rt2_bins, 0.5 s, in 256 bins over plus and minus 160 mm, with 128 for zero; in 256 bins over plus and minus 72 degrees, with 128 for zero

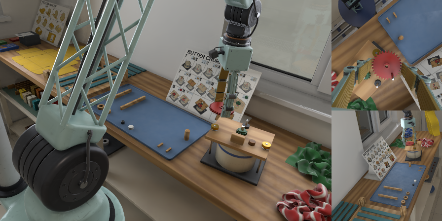R 666 -23 221, 1 1 -100, 71 70 1, 93. Base. Camera -148 -395 716, 67 53 -53, 65 -76 7

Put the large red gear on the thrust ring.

0 134 85 131 128 128 150 134 128 128 128
